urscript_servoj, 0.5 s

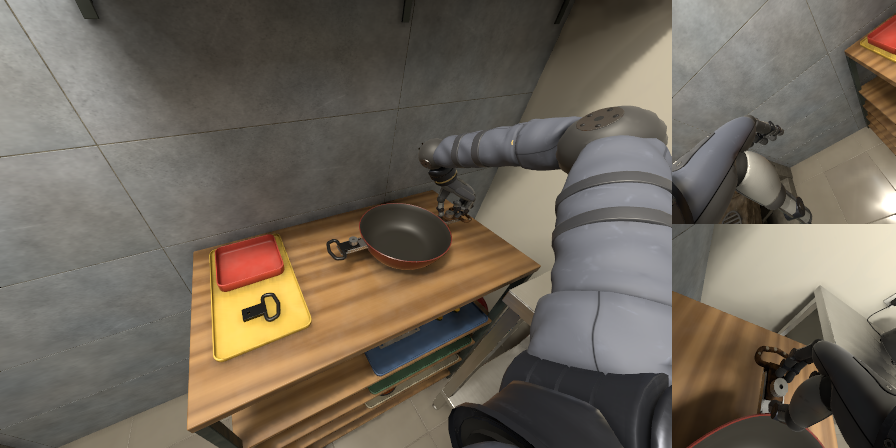R joints -53 126 23 73 89 -82 122, 498 -615 93, 0 0 -100, -40 -92 0, 31, tips 15 24 124, 23 70 125, 7 70 126, -10 40 66, -21 39 60. L joints -6 70 56 125 84 -107 19, 351 447 256, 0 0 -100, -100 0 0, 96, tips 15 12 123, 21 -106 124, 4 -106 125, -13 -107 122, -28 -104 102. Torso joints 665. Base. Head -27 39. Camera 127 -38 527, 69 -35 -63, -45 -89 0
servoj([-0.9279, 2.1942, 0.3950, 1.2719, 1.5499, -1.4348, 2.1273]) # right
rq_move(172) # right
set_thumb([0.015, 0.024, 0.124]) # right
set_index([0.023, 0.070, 0.125]) # right
set_middle([0.007, 0.070, 0.126]) # right
set_ring([-0.010, 0.040, 0.066]) # right
set_little([-0.021, 0.039, 0.060]) # right
servoj([-0.0991, 1.2230, 0.9691, 2.1872, 1.4696, -1.8714, 0.3350]) # left
rq_move(0) # left
set_thumb([0.015, 0.012, 0.123]) # left
set_index([0.021, -0.106, 0.124]) # left
set_middle([0.004, -0.106, 0.125]) # left
set_ring([-0.013, -0.107, 0.122]) # left
set_little([-0.028, -0.104, 0.102]) # left
set_torso([0.665])
set_base([0.000, 0.000, 0.0000])
set_head([-0.4703, 0.6808])

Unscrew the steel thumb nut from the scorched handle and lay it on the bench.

servoj([-1.0639, 2.2799, 0.4476, 1.0511, 1.7342, -1.5708, 2.2695]) # right
rq_move(213) # right
set_thumb([0.015, 0.032, 0.124]) # right
set_index([0.023, 0.063, 0.126]) # right
set_middle([0.007, 0.062, 0.126]) # right
servoj([-0.0997, 1.2239, 0.9666, 2.1844, 1.4693, -1.8693, 0.3341]) # left
set_base([0.000, 0.000, 0.0003])
